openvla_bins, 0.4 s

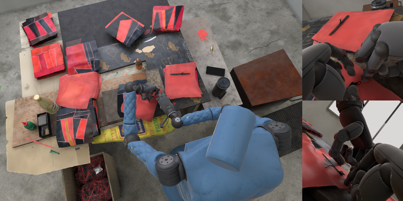R 46 -10 1338, -28 -28 92, -35 -86 -37, 0, tips 24 44 80, 24 49 124, 6 44 75, -13 40 67. L 14 -25 1337, 25 57 78, -66 69 -29, 7, tips 17 -30 108, 25 -63 109, 6 -44 75, -13 -40 67. Camera 1267, -2 -36 -93

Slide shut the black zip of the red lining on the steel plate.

128 127 128 128 128 128 0 128 128 128 128 126 127 128 128 128 128 128 128 129 132 137 128 128 128 19 128 128 128 128 128 128 128 128 128 128 128 128
